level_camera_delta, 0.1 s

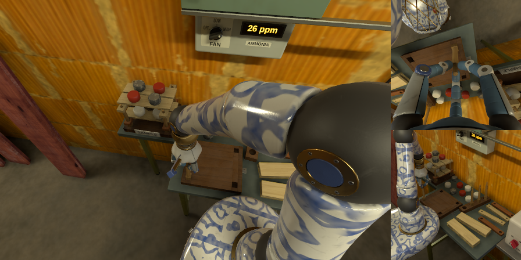R -28 595 273, -1 100 2, -56 -2 83, 11, tips 0 -15 146, 11 7 146, -11 6 145. Base. Head 18 55. Camera 1556, 0 82 57, 100 0 0

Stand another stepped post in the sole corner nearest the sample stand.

R501475501500500500518t500493500i508505501m492505501 B500500500
